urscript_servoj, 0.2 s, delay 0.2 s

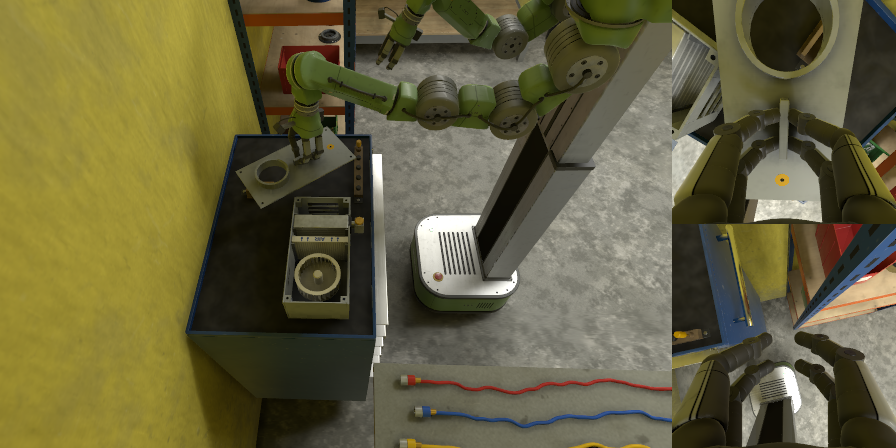R joints -6 -57 96 91 122 135 -127, 431 -196 182, 39 -9 -91, -21 -98 1, 24, tips 18 -20 147, 18 20 147, -18 20 146, -18 -20 147. L joints -5 31 51 28 127 131 -100, 667 171 139, 11 8 -99, 57 -82 0, 2, tips 18 9 145, 18 -9 145, -18 -10 145, -18 9 145. Torso joints 821. Base. Camera 542 920 926, 4 -55 -83, -100 -2 -3
servoj([-0.0976, -1.0034, 1.6738, 1.5879, 2.1262, 2.3589, -2.2096]) # right
rq_move(207) # right
set_thumb([0.018, -0.020, 0.147]) # right
set_index([0.018, 0.020, 0.147]) # right
set_middle([-0.018, 0.020, 0.146]) # right
set_ring([-0.018, -0.020, 0.147]) # right
servoj([-0.0819, 0.5447, 0.8909, 0.4961, 2.2157, 2.2941, -1.7450]) # left
rq_move(250) # left
set_thumb([0.018, 0.009, 0.145]) # left
set_index([0.018, -0.009, 0.145]) # left
set_middle([-0.018, -0.010, 0.145]) # left
set_ring([-0.018, 0.009, 0.145]) # left
set_torso([0.821])
set_base([0.000, 0.000, 0.0000])

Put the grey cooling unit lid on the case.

servoj([-0.0979, -1.0041, 1.6731, 1.5893, 2.1260, 2.3583, -2.2091]) # right
rq_move(208) # right
set_middle([-0.018, 0.020, 0.147]) # right
servoj([0.0329, 0.5090, 0.9548, 0.5038, 2.1169, 2.3973, -1.6220]) # left
rq_move(255) # left
set_thumb([0.018, -0.030, 0.115]) # left
set_index([0.018, 0.041, 0.097]) # left
set_middle([-0.018, 0.040, 0.098]) # left
set_ring([-0.018, -0.040, 0.098]) # left
set_base([0.000, 0.000, -0.0002])
